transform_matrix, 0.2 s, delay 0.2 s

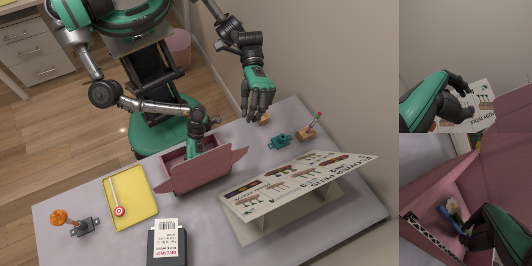R 582 -95 24, -10 -54 -84, 99 -12 -5, 0, tips 14 37 124, 16 56 126, 7 45 65, -10 43 57, -21 41 52. L 650 87 327, 48 -48 -73, -81 9 -58, 26, tips 15 -26 125, 24 -68 125, 6 -67 125, -10 -40 66, -21 -39 60. Camera 924 -206 950, -42 21 -88, 51 86 -4
right matrix: 0.071 0.992 -0.104 0.582 0.834 -0.116 -0.540 -0.095 -0.547 -0.049 -0.836 0.024; gripper: 0.000; thumb: 0.014 0.037 0.124; index: 0.016 0.056 0.126; middle: 0.007 0.045 0.065; ring: -0.010 0.043 0.057; little: -0.021 0.041 0.052
left matrix: -0.348 -0.807 0.477 0.650 -0.871 0.090 -0.483 0.087 0.347 -0.584 -0.734 0.327; gripper: 0.026; thumb: 0.015 -0.026 0.125; index: 0.024 -0.068 0.125; middle: 0.006 -0.067 0.125; ring: -0.010 -0.040 0.066; little: -0.021 -0.039 0.060

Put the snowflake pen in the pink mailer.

right matrix: 0.070 0.992 -0.101 0.581 0.835 -0.114 -0.538 -0.095 -0.546 -0.047 -0.837 0.019; gripper: 0.001; thumb: 0.014 0.036 0.124; index: 0.016 0.058 0.126; little: -0.022 0.042 0.051
left matrix: -0.348 -0.807 0.478 0.650 -0.871 0.090 -0.483 0.086 0.347 -0.584 -0.734 0.327; thumb: 0.015 -0.027 0.124; middle: 0.006 -0.066 0.125; ring: -0.011 -0.040 0.066; little: -0.021 -0.039 0.059
